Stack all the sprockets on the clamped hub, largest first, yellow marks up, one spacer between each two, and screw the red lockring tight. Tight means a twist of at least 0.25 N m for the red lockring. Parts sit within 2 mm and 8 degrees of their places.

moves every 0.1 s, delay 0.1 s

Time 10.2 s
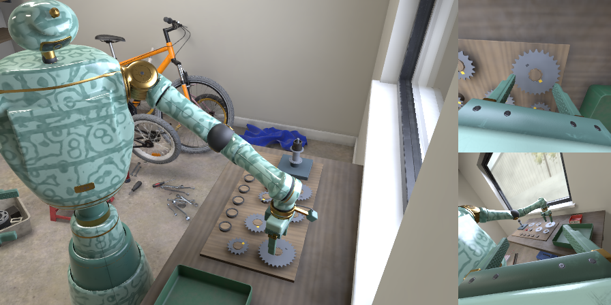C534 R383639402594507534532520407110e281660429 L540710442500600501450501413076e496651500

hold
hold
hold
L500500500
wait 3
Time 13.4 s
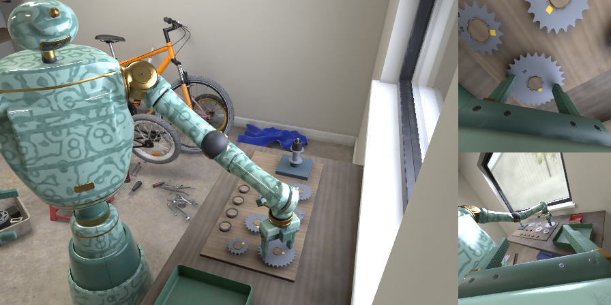C534 R383639402594507534532520407110e281660429 L540717442503600498591498541076e492656497

hold
L500497499500500500534
L500491499500502498500
L502483498499509493500
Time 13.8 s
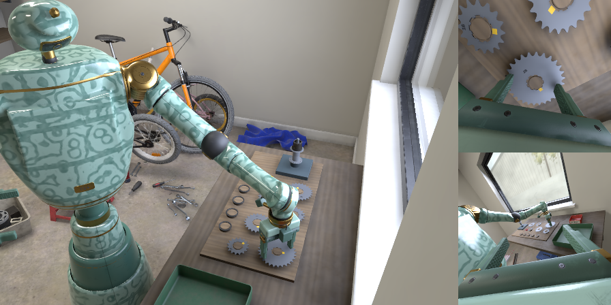C534 R383639402594507534532520407110e281661429 L540717441503600498591498542099e492656497

L504480498498517489500
L504480499498523485500
L504481500498525483500
L502484503497526482500
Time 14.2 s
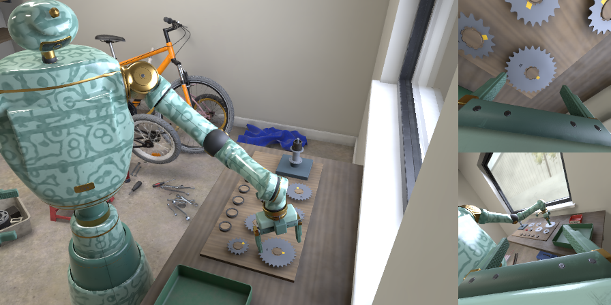C534 R383639402594507534532520407110e281660429 L541708440520598493597481517110e493659505

L500486504497527482500
L498488506497527482500
L496489506497527482500
L495490507497527482500
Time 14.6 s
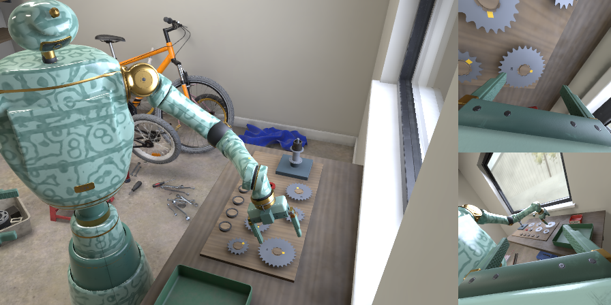C534 R383639402594507534532520407110e281660429 L541702442540588477587455482110e495660521

L494490508498526483500
L492493508498524484500
L492496507498521486500
L494500505498515490500
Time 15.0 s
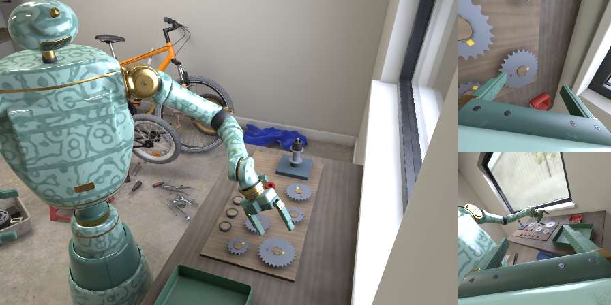C534 R383639402594507534532520407110e281660429 L537699445549576457561435455110e497656539

L496502502498509494500
L498504501499504497500
L499503501
hold
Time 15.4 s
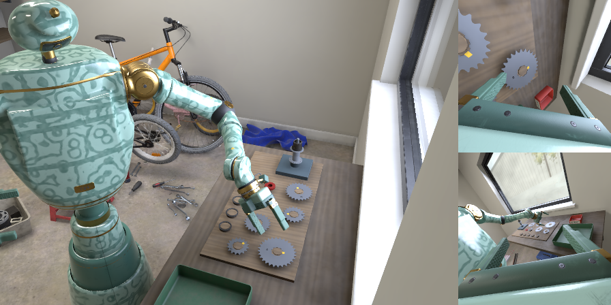C534 R383639402594507534532520407110e281660429 L536700446550571450549429450110e497653545

L500500500
L500500500500501500500
L500500500
L500500500500500500500
hold
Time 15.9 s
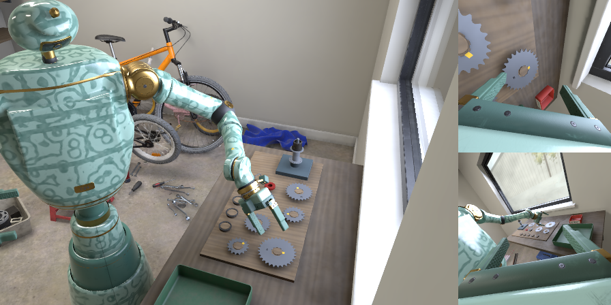C534 R383639402594507534532520407110e281660429 L535700446549571449549429449110e497653545

hold
hold
L498505500498500500500
L496510498497500501500
L497514498
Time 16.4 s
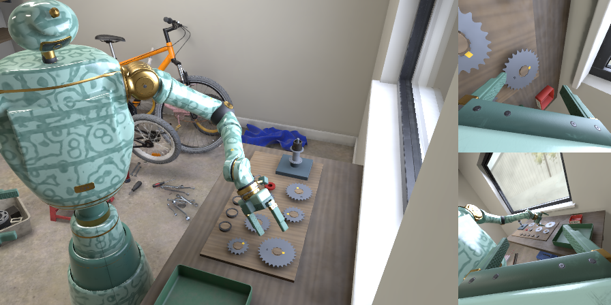C534 R383639402594507534532520407110e281660429 L535702446549570448550428451110e496654545

L500516498499500500500
L501514498499500499500
L501510498498500497500
L501505499495500495500
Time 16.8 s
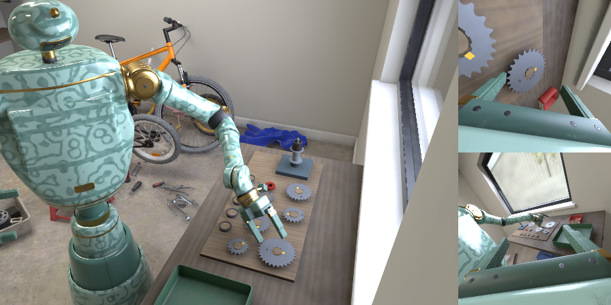C534 R383639402594507534532520407110e281660429 L535708445550569447549427452110e494657544

L501501500492500493500
L501497500491499491500
L501496499492499491500
L501496499492499491500
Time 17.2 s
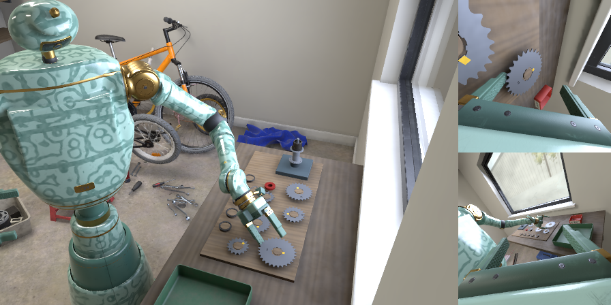C534 R383639402594507534532520407110e281660429 L535708444556557440541418461110e490662546

L501497499492500492500
L502497499493500493500
L503498498495500495500
L502499498497500497500
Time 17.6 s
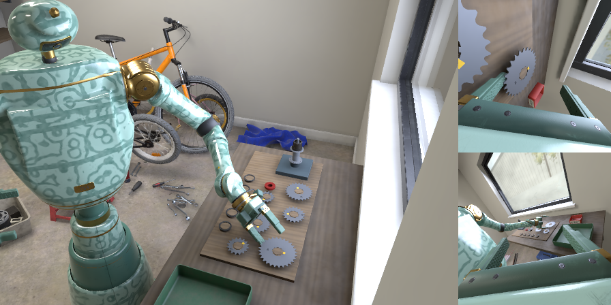C534 R383639402594507534532520407110e281660429 L536707444562544435533410470110e484667548

hold
hold
L499500500500500500460
L499500500500500500460
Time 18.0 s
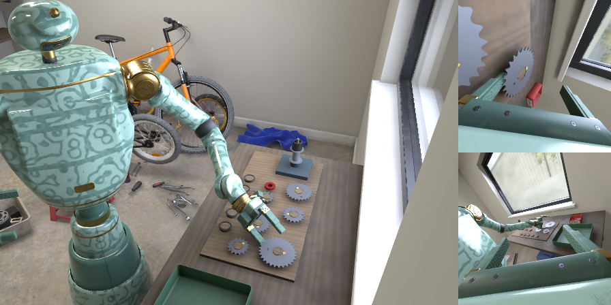C534 R383639402594507534532520407110e281660429 L536707443562542434531409471093e482669548

L500499500500500500460
L500499501500500500460
L500499501500500500460
L500500500500500500471
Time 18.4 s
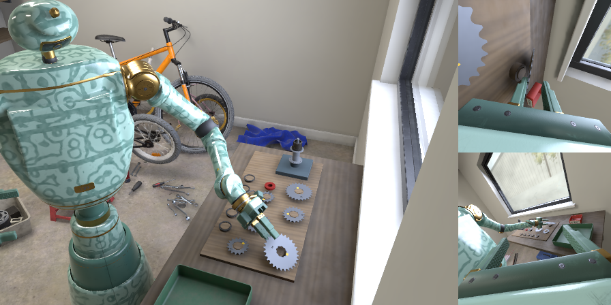C534 R383639402594507534532520407110e281660429 L536706443562542434531409471016e482669548

hold
hold
hold
hold
L499492500
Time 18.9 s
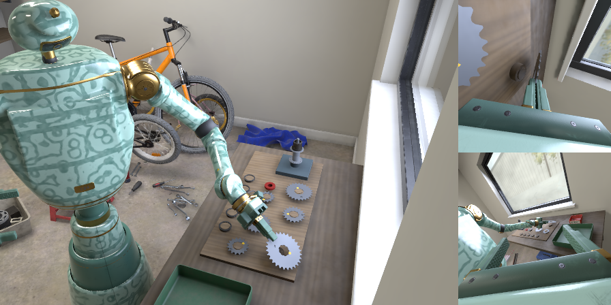C534 R383639402594507534532520407110e281660429 L536707443562542434531409471001e482669548

L500484502500498499500
L501476511499493498500
L503471523498488497500
L505474542497481495500
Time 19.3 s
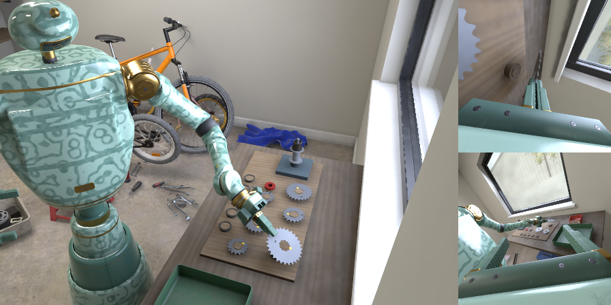C534 R383639402594507534532520407110e281660429 L536701445566541437531409473001e482668550

L509481559496475493500
L511486568497472491500
L512487569498471491500
L513487570498471491500
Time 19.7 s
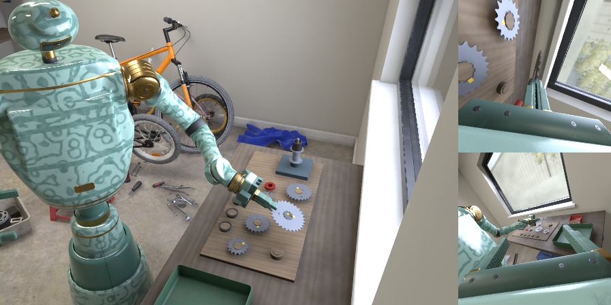C534 R383639402594507534532520407110e281660429 L540692467585533460530406487001e469674558

L514487569499471490500e469512501
L515487569501470490500e476511496
L516487568501470491500
L517487568502471491500
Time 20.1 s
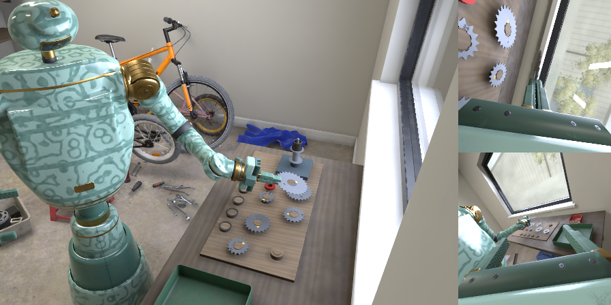C534 R383639402594507534532520407110e281660429 L547687496598521498521402500001e456679559

L518487568503471491500
L518489567504472492500
L518490565504473492500
L516494557504477493500e514500489
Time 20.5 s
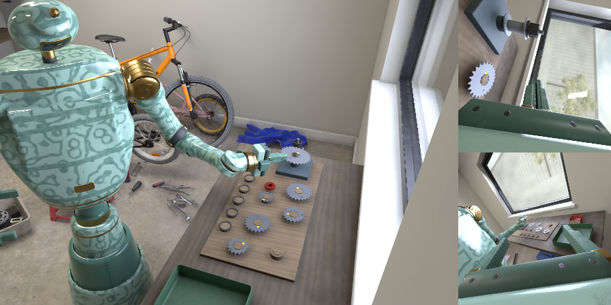C534 R383639402594507534532520407110e281660429 L556682524592509539508400503001e453682554

L514497547504482495500
L510499534503488497500
L505501523501494499500
L502502513
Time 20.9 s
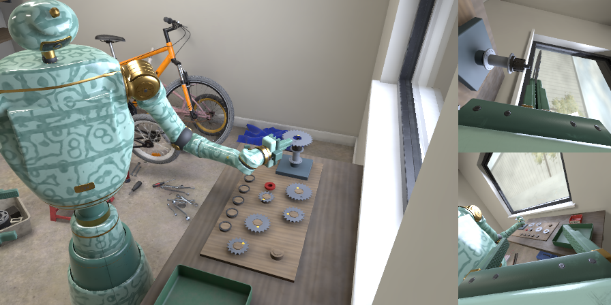C534 R383639402594507534532520407110e281660429 L562681544578500562500400500001e458682551

L501503507500499500500
L501503504
L500502501
L500501500501500499500
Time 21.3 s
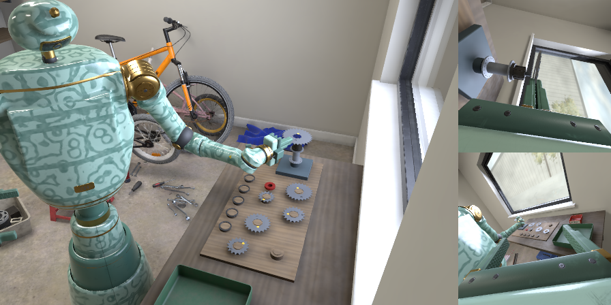C534 R383639402594507534532520407110e281660429 L563682548577501564501400500001e459682551

hold
hold
hold
hold
L500501500
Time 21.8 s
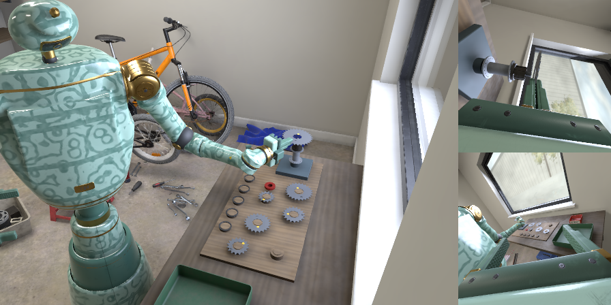C534 R383639402594507534532520407110e281660429 L563683548577500564500400500001e459682551

L500503500500500499500
L501504500499500499500
L501504500499501499500
L501504501499501499500
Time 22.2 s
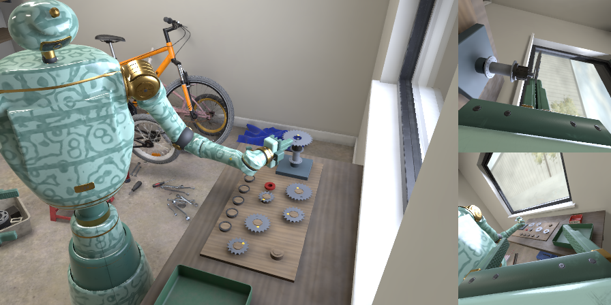C534 R383639402594507534532520407110e281660429 L564684548577500564499400501001e459682551

L501504501
L501504500500500498500
L502504500
L501505500499501499500
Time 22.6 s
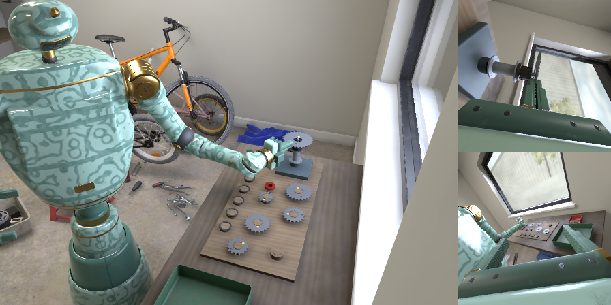C534 R383639402594507534532520407110e281660429 L564686548578499563497400501001e459682551

L500503499
L500503499500500500500
L501502501
hold
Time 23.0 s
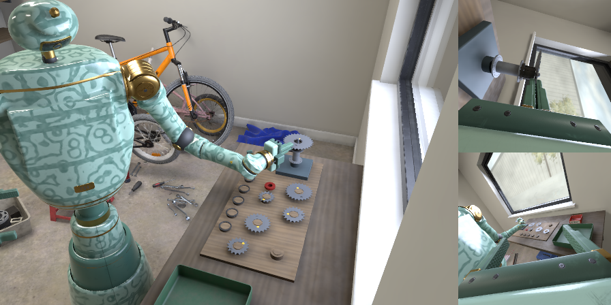C534 R383639402594507534532520407110e281660429 L565688548578499563497400502001e459682550

L499501500
hold
L500501502
hold
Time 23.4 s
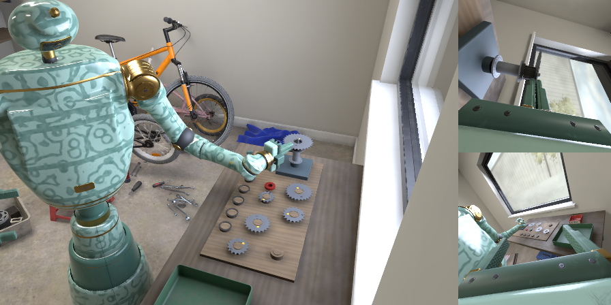C534 R383639402594507534532520407110e281660429 L565688548578499563497400502001e459682550

L498500501
L498501500
L501501501
hold
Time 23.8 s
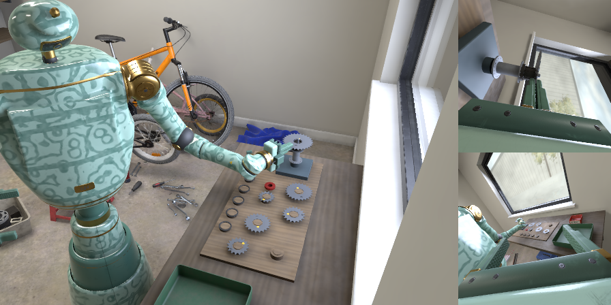C534 R383639402594507534532520407110e281660429 L564688548578498563497400502001e459682550

L501502500
L500503499
L500505500
L500505500
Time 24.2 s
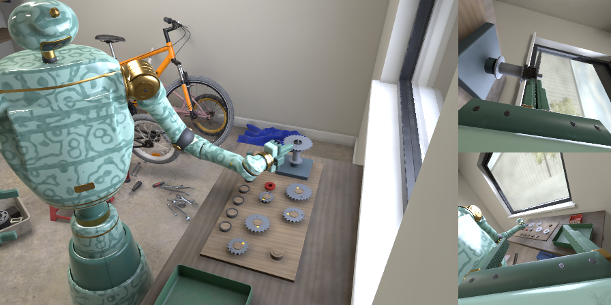C534 R383639402594507534532520407110e281660429 L565690548578499563497400502001e459682550

L499505500
L499505500
L500505500
L500505500
